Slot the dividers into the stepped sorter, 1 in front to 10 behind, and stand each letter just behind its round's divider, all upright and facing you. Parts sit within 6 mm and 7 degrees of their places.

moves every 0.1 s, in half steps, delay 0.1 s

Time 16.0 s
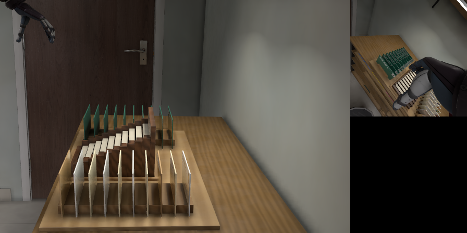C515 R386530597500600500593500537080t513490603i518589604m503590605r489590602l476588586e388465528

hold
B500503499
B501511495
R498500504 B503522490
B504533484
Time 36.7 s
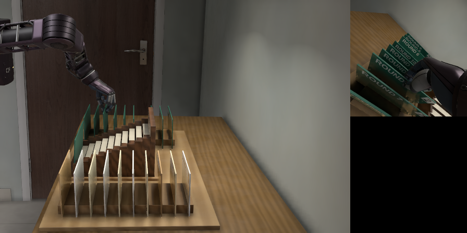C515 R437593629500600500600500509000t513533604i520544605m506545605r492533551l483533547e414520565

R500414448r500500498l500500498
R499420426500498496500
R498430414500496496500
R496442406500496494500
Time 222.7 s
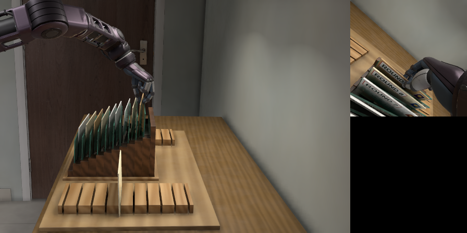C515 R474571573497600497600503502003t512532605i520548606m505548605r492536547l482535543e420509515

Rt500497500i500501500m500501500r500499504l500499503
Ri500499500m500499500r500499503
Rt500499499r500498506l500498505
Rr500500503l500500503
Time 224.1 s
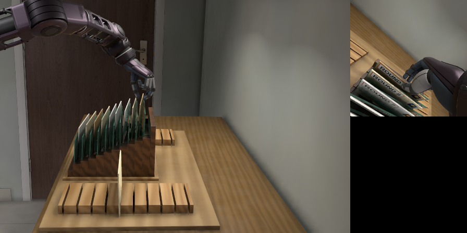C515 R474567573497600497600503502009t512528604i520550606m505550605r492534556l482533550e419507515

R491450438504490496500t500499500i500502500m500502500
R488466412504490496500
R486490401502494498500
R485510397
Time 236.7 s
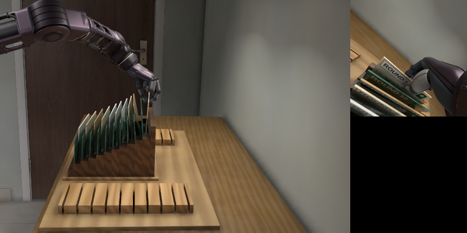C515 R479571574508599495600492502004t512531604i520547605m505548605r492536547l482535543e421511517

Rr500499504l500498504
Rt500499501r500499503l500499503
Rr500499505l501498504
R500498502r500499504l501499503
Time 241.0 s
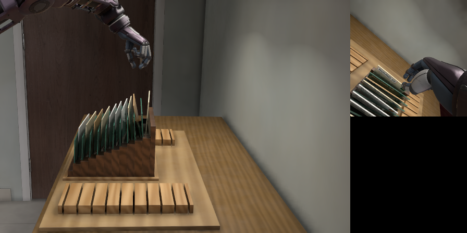C515 R472545572499600499600501505006t513531603i519550604m505550604r491534554l482533549e413494511

R539576510t500497502i501500501m500500501r500500501l500500501
R522566507t500501500i500499500m500498500
R508548504t500497501i500500501m500501500
R500530502
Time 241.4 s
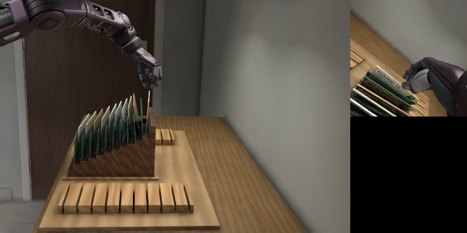C515 R480560573500600499600500505005t513531604i520549605m505549605r492534555l482533550e418504516

R498514500
Re504508496
hold
Ri500500499
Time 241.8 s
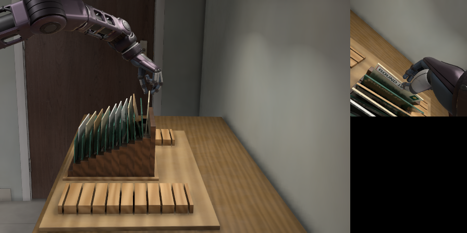C515 R480563573500600500600500505007t513529604i520549606m505550605r492534555l482533550e419506516

R496498502500502500500
R496498502
hold
R498502502
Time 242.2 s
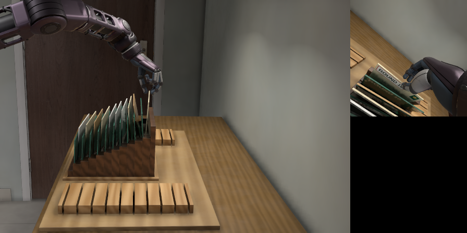C515 R480563573500600500600500505008t513529604i520549605m505550605r492534555l482533550e419506516

R498508502
R496514502
R496520502
R496520502
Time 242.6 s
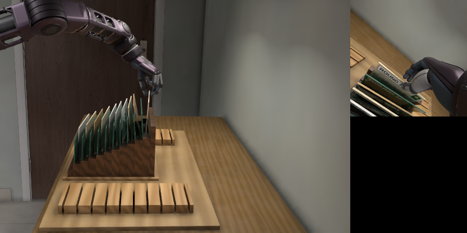C515 R480565573500600500600500504008t513529604i520549605m505550605r492534555l482533550e419507516

R498514500
R498508500t500505500i500496500m500496500
R498506500
Rt500505500i500496500m500495500
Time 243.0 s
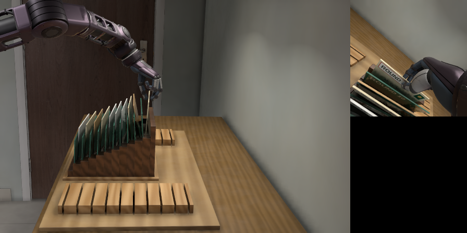C515 R480568573500600500600500505004t513531605i520548605m505548605r492534555l482533550e420508516

Rt500505500i500496500m500495500
R498500502t500502499i499500500m500499500
Rt500507497i499498499m500498498r500500499l501500499
Rt501512495i499496498m499496497r500500497l501500498
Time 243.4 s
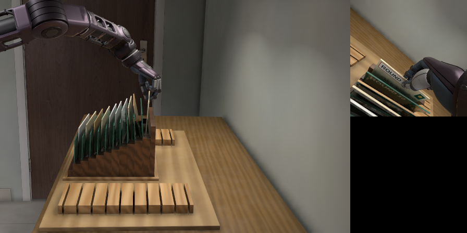C515 R480569573500600500600500505000t513533605i520545606m506545606r492534555l482533550e420509516

Rt501513495i499495498m499495497
R496496502500496498500i499494498l501500498
R494490502498490492500r500500498l501500498e501502482
R494484500498488490500r500500498e503502480
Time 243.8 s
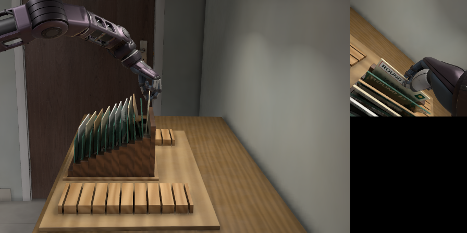C515 R480568574501600500600499506000t513534604i520546605m505546605r492534553l483533548e420509516

R494480500r500500498l500500498e502498490
R498468502
R498452502r500500498l500500498
R498436502
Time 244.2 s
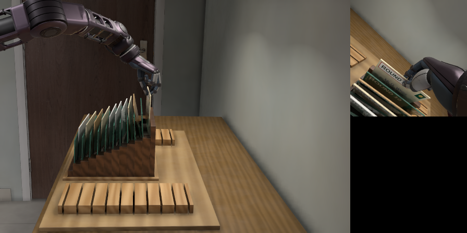C515 R479563573505600499599495511000t513534604i520545605m505546605r492533550l482533546e420508513

R498424502
R498422502r500501498l500501499
R500428502
R500444502
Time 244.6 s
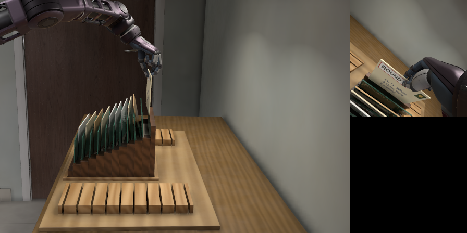C515 R480548573505600499599495511000t513534604i520545605m505546605r492534548l482534544e417502514

R498462502
R498480502r499501499l500501499
hold
hold
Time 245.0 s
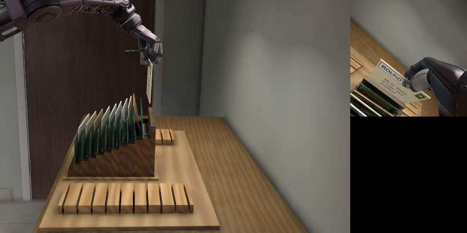C515 R480542573505600499599496511000t513534604i520545605m505546605r492535547l482534543e416500515

R496498500
hold
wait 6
R496488498
R496474492
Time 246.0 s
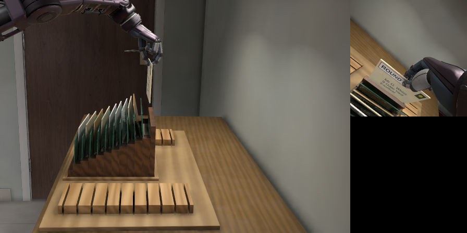C515 R480542573505600499599496511000t513534604i520545605m505546605r491535547l482535543e416500514

R493460470502502498500
R487456445504504496500
R482466415506504496500
R479482395
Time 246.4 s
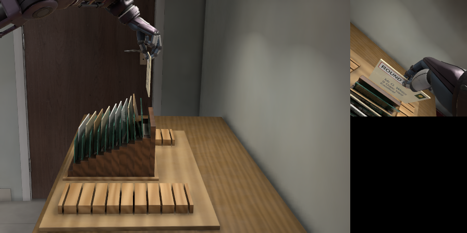C515 R479535567506600500599494509000t513534604i520545605m505546605r491535547l482535543e414496508

R479502385
R477516387e469504393
R477530391e465512397
R477536395
